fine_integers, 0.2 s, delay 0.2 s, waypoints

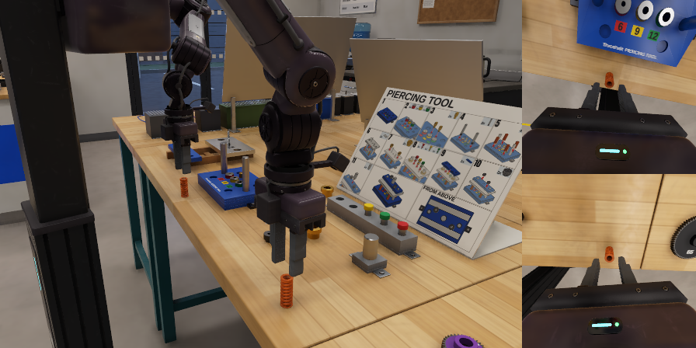R 125 -475 79, 0 0 -100, -4 -100 0, 34. L 194 31 82, 0 0 -100, -4 -100 0, 34. Base. Camera -219 -888 403, 55 77 -33, 81 -58 -1
12491,-47512,7872,-31396,685,29,3424,19436,3117,8161,-31395,597,18,3434,0,0,0

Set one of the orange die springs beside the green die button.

12475,-47518,7869,-31369,486,37,3424,19419,3096,8171,-31425,470,9,3434,33,13,1
